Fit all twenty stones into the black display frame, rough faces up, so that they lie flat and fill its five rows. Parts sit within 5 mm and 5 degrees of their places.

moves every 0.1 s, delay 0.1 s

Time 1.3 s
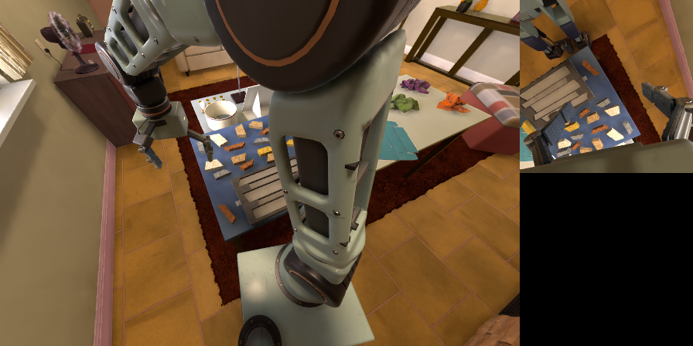C553 R441599336500600501402500482138e504500283

hold
B502498502
B506494506
B511488512
B516481518
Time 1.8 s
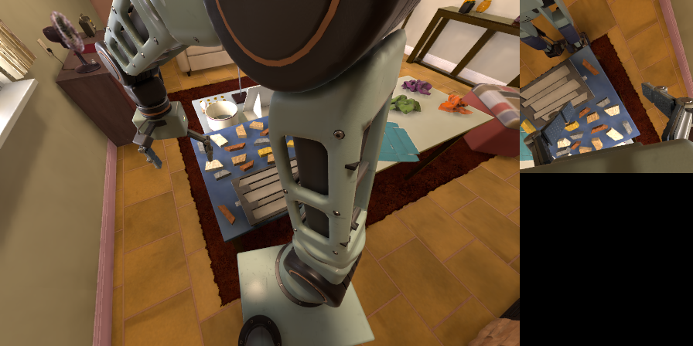C553 R441599336500600501402500483138e504500282

B521476522
B525472526
B529469530
B531467533
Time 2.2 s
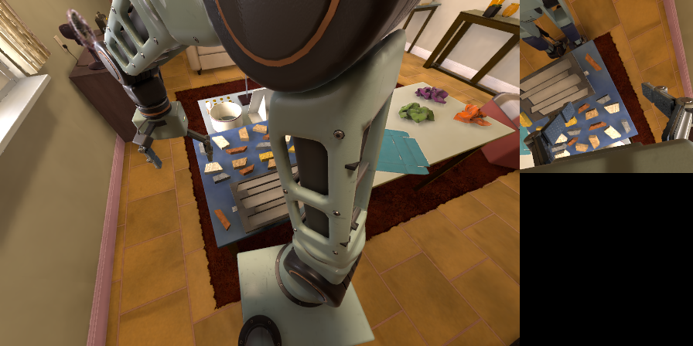C553 R441599336500600501402500483138e503500281

B531467533
B530467532
B529469530
B527471528
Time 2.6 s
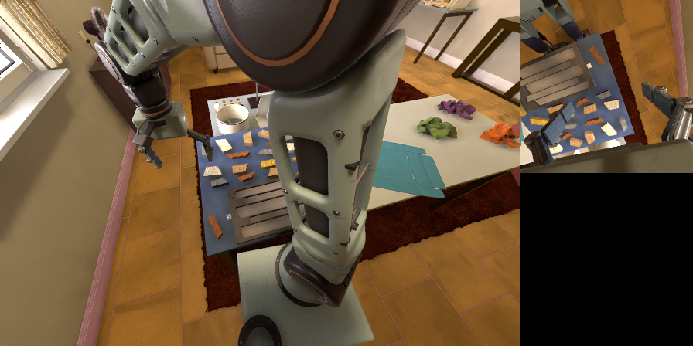C553 R440599336500600501402500483138e503500281

B523475525
B518480520
B513485514
B508491509
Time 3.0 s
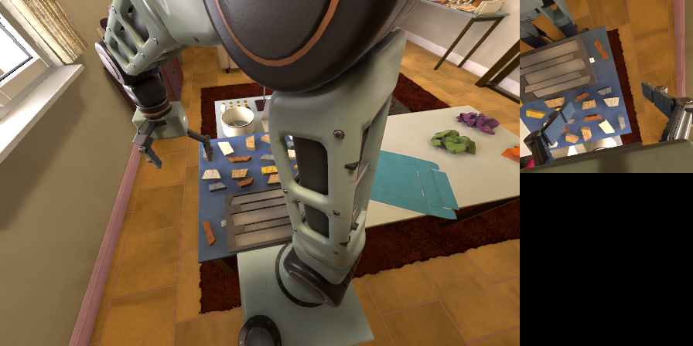C553 R440599336499600501402500483138e504500282

hold
hold
hold
hold
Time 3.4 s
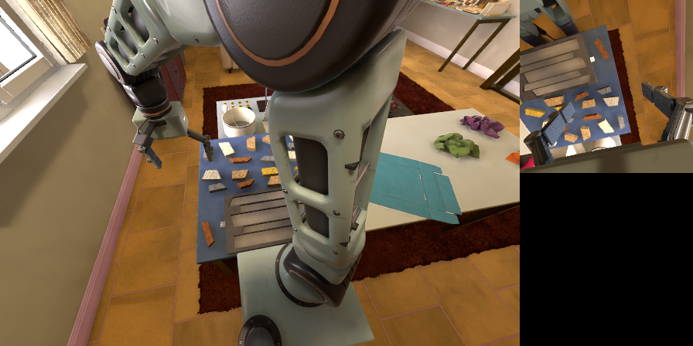C553 R441599336500600501402500483138e504500283

hold
hold
R501499512501499500500
R503499526501497500460
R505499540501496500460
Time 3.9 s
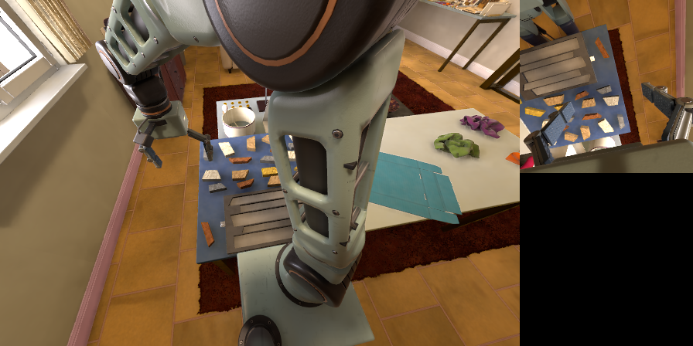C553 R441599338499600501402500482138e504500283

R506498551502495501460
R506497559503494501460
R507497565503494501463
R508498567503494501500
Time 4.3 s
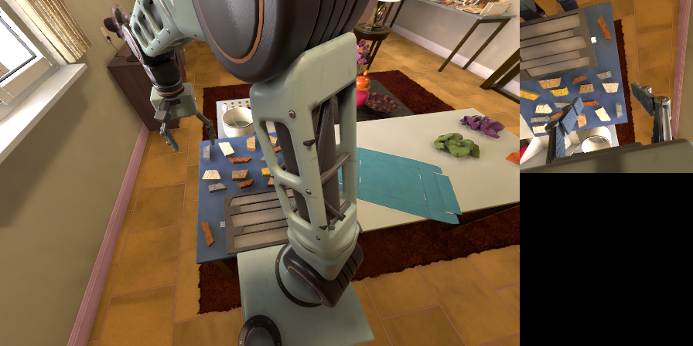C553 R443598359499600504403500474099e499504293

R508498567504493501500
R507497565504493501500
R507497565504493502500
R507498565504494502500
